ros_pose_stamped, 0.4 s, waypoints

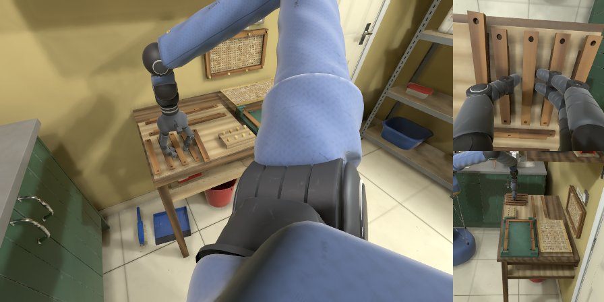R 550 -545 34, 0 -1 -100, 60 80 0, 29, tips 0 -27 177, 15 25 178, -15 25 178. Base. Head -63 42. Camera 92 -83 582, 34 -66 -67, -89 -45 0
pose: {position: {x: 0.5496, y: -0.5447, z: 0.0337}, orientation: {x: 0.315, y: 0.949, z: -0.003, w: 0.002}}
gripper: {position: 0.0288}
thumb: {thumb_x: 0.0000, thumb_y: -0.0267, thumb_z: 0.1770}
index: {index_x: 0.0152, index_y: 0.0247, index_z: 0.1782}
middle: {middle_x: -0.0152, middle_y: 0.0246, middle_z: 0.1783}
base: {forward: 0.0000, left: 0.0000, turn_left: 0.000}
head: {pan: -1.098, tilt: 0.729}

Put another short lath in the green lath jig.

pose: {position: {x: 0.5500, y: -0.5441, z: 0.0302}, orientation: {x: 0.313, y: 0.950, z: -0.002, w: 0.001}}
thumb: {thumb_x: 0.0000, thumb_y: -0.0262, thumb_z: 0.1765}
index: {index_x: 0.0152, index_y: 0.0239, index_z: 0.1781}
middle: {middle_x: -0.0152, middle_y: 0.0254, middle_z: 0.1782}
